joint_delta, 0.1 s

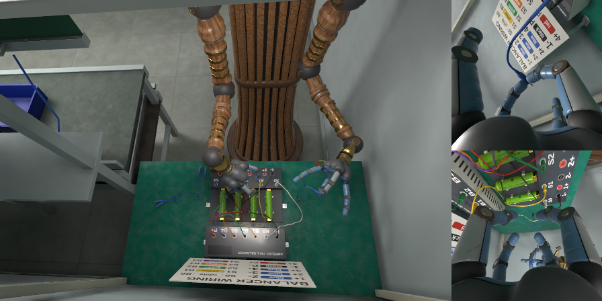R joints -48 4 50 110 26 -104 -113, 578 -96 231, 12 48 -87, -53 77 35, 60, tips 0 -40 179, 40 0 179, 0 40 179, -40 0 179. L joints 42 -14 -16 101 87 -60 -88, 643 202 294, 82 -57 0, -6 -7 -100, 4, tips 0 13 161, 116 0 177, 0 -11 160, -116 0 177. Torso joints 623. Base. Camera 934 -63 1466, -39 -11 -92, -4 99 -10

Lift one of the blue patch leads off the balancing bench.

R490491493503500518528501t500500500i500500500m500500500r500500500 L503485519528496474513496t500489492i500500500m500516487r500500500 B500500500
